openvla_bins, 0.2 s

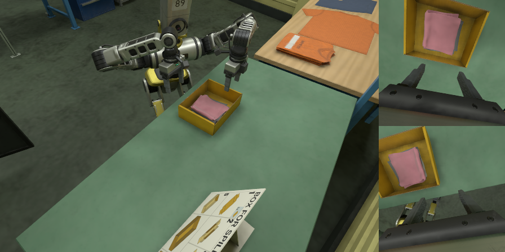R -63 -178 936, 5 69 72, -60 60 -54, 79. L 188 -189 953, -2 65 76, 60 -60 53, 79. Base. Camera 1622, 2 -65 -76

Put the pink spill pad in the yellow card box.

112 128 118 128 129 127 200 143 116 130 127 128 128 198 128 128 128
